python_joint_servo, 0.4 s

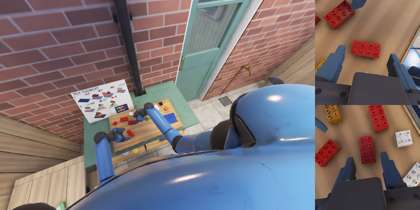R joints -15 9 83 32 -73 -63, 515 15 87, 17 56 -81, 96 -29 0, 48. L joints 1 -9 104 32 -83 -71, 423 106 88, 20 -52 -83, -93 -36 0, 80. Torso joints 845. Base. Camera 95 -25 897, 51 -20 -84, -37 -93 0
right.servo_j([-0.258, 0.153, 1.444, 0.550, -1.278, -1.097])
right.gripper.move(0.048)
left.servo_j([0.024, -0.161, 1.809, 0.561, -1.446, -1.238])
left.gripper.move(0.080)
torso.move(0.845)
base.move(0.000, 0.000, 0.000)

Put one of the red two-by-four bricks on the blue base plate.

right.servo_j([-0.316, 0.203, 1.300, 0.548, -1.163, -1.089])
left.servo_j([0.024, -0.161, 1.808, 0.561, -1.446, -1.239])
